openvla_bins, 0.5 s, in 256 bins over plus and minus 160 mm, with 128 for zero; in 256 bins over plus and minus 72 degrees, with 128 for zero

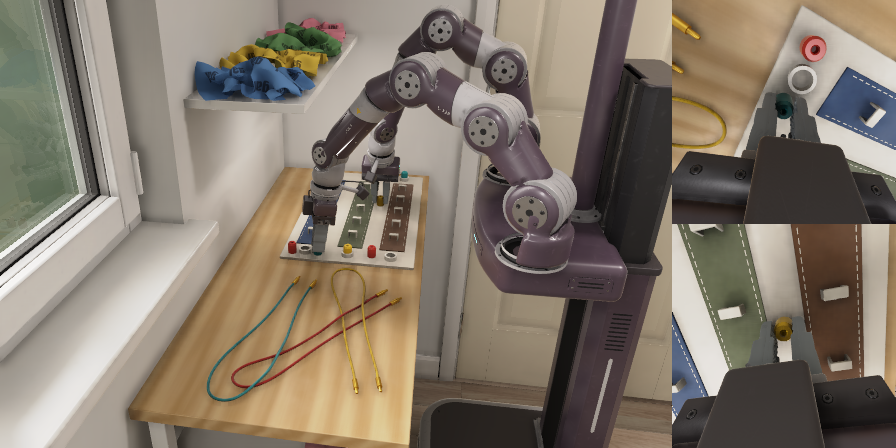R 120 -72 1630, 4 74 67, 99 8 -15, 18. L -41 46 1398, -13 89 44, -10 -45 89, 18. Base. Camera 713, 0 -89 -46

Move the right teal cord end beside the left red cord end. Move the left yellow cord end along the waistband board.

127 113 124 128 128 128 1 132 114 120 128 128 128 0 128 128 128
